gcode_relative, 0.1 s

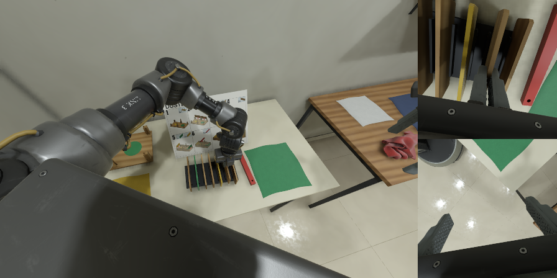R 461 -345 440, 0 0 -100, 100 -1 0, 110. L 452 60 80, 1 0 -100, 49 -87 0, 5. Head 20 55. Camera 119 25 752, 54 20 -82, 34 -94 0

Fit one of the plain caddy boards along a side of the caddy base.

T2 G91 G1 X-0.8 Y2.5 Z23.0 A-0.3 B0.3 C0.0 S0.0
